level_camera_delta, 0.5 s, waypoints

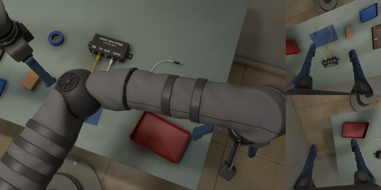R 183 642 92, 2 100 -4, -95 3 30, 124. L -323 664 316, 0 100 0, -67 0 74, 124. Camera 893, -2 95 32, 100 3 0

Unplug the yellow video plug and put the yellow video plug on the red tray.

R510504506432456475500 L400500496500483500500
